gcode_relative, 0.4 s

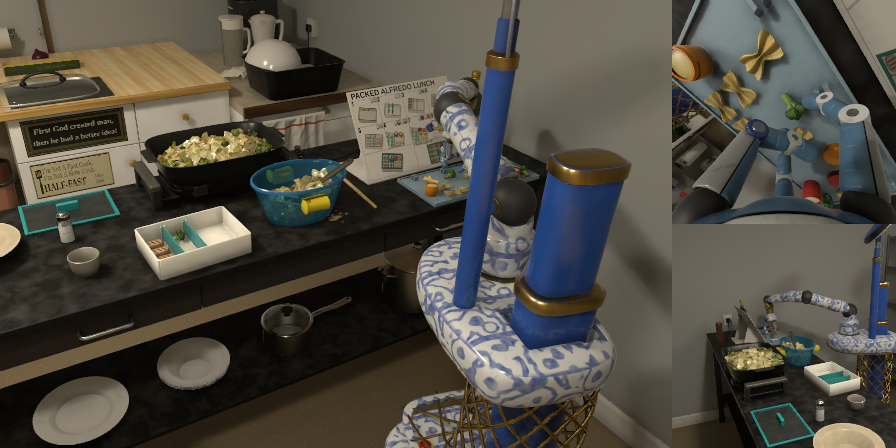R 621 -125 883, -11 15 -98, 55 -82 -18, 46, tips 0 28 103, 28 16 147, -28 16 147. Base. Camera -1017 722 1690, 84 -24 -50, -26 -97 2

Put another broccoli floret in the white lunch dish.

G91 G1 X-5.3 Y-1.6 Z-17.4 A0.0 B0.0 C0.0 S45.2
M100 (thumb) 0.0 -0.1 -1.4
